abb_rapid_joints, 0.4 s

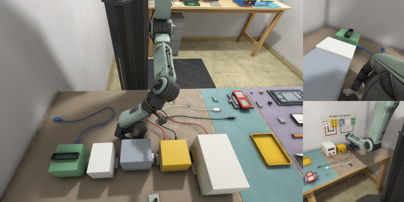R joints 56 6 82 -41 -75 106, 258 -504 23, 15 -29 -95, -86 -51 2, 2, tips 23 40 128, 25 68 131, 8 54 76, -13 51 68. Torso joints 729. Base. Camera 453 -672 564, -33 56 -76, 84 54 3
MoveAbsJ [56.0,5.9,82.3,-41.0,-75.2,106.3], vmax, fine, tool0;
g_MoveTo 1.8;
Set_thumb [22.9,40.0,128.1];
Set_index [24.9,67.6,130.7];
Set_middle [8.4,54.1,76.4];
Set_ring [-13.4,51.0,67.9];
Set_torso [729.4];
Set_base [0.0,0.0,0.0];

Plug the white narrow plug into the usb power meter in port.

MoveAbsJ [55.9,6.3,82.1,-41.0,-75.5,106.2], vmax, fine, tool0;
g_MoveTo 0.0;
Set_thumb [23.5,43.2,126.8];
Set_index [25.5,64.3,128.8];
Set_middle [8.4,54.2,76.5];
Set_ring [-13.4,50.7,68.0];
Set_base [0.0,0.1,0.0];
